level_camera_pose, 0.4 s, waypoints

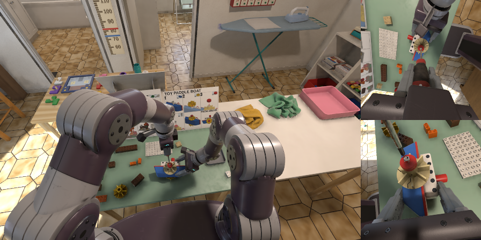R -10 832 370, -67 74 0, -2 -1 100, 69. L -58 619 358, -1 100 0, 18 0 -98, 30. Base. Camera 901, 0 77 64, 100 0 0
R497708343433574500498499600069 L486655340499600500518500402030 B500500500

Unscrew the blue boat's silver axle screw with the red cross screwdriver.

R497708343433574500498499600059 L486655340499600502433501426021
